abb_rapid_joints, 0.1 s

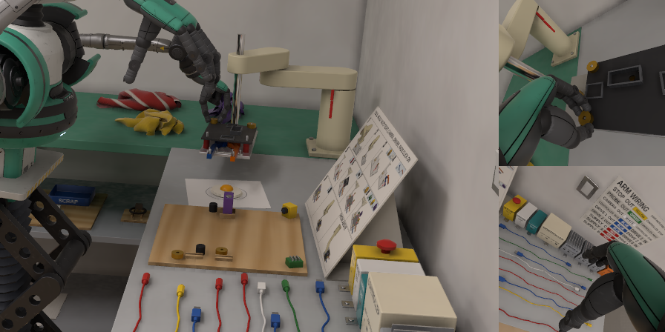R joints 12 98 35 94 98 -95 9, 393 -472 457, 0 0 -100, 100 0 0, 96, tips 15 -12 123, 21 106 124, 4 106 125, -13 107 122, -28 104 102. L joints 113 116 -109 116 -119 60 -144, 367 555 135, 0 1 -100, -88 -48 -1, 17, tips 15 -30 124, 24 -61 125, 6 -63 125, -10 -42 56, -22 -42 51. Torso joints 294. Base. Camera 566 -1638 713, -4 95 -31, 99 7 8
T_ROB_R: MoveAbsJ [12.5,98.4,35.0,93.9,97.7,-95.1,8.8], vmax, fine, tool0;
T_ROB_R: g_MoveTo 96.0;
T_ROB_R: Set_thumb [15.0,-12.0,123.1];
T_ROB_R: Set_index [21.1,105.7,124.2];
T_ROB_R: Set_middle [4.0,106.2,125.3];
T_ROB_R: Set_ring [-12.5,106.7,121.6];
T_ROB_R: Set_little [-28.2,104.4,102.2];
T_ROB_L: MoveAbsJ [112.7,115.6,-108.6,116.2,-119.1,60.4,-144.1], vmax, fine, tool0;
T_ROB_L: g_MoveTo 17.1;
T_ROB_L: Set_thumb [15.1,-30.0,124.0];
T_ROB_L: Set_index [24.2,-61.3,125.2];
T_ROB_L: Set_middle [6.3,-62.9,125.0];
T_ROB_L: Set_ring [-9.7,-41.8,56.2];
T_ROB_L: Set_little [-21.8,-41.5,51.2];
Set_torso [293.7];
Set_base [0.0,0.0,0.0];

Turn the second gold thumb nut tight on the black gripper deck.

T_ROB_R: MoveAbsJ [12.4,98.4,35.0,93.9,97.7,-95.0,8.7], vmax, fine, tool0;
T_ROB_R: Set_thumb [14.9,-11.9,123.1];
T_ROB_R: Set_index [21.1,105.6,124.3];
T_ROB_R: Set_middle [3.9,106.2,125.3];
T_ROB_R: Set_ring [-12.6,106.7,121.6];
T_ROB_R: Set_little [-28.2,104.3,102.2];
T_ROB_L: MoveAbsJ [112.3,116.0,-107.9,115.0,-115.0,58.0,-150.8], vmax, fine, tool0;
T_ROB_L: g_MoveTo 15.9;
T_ROB_L: Set_thumb [16.1,-30.0,124.0];
T_ROB_L: Set_index [24.2,-62.3,125.2];
T_ROB_L: Set_middle [6.3,-63.9,125.0];
T_ROB_L: Set_ring [-9.8,-41.2,56.6];
T_ROB_L: Set_little [-21.4,-41.4,51.6];
Set_base [-0.1,0.1,0.0];
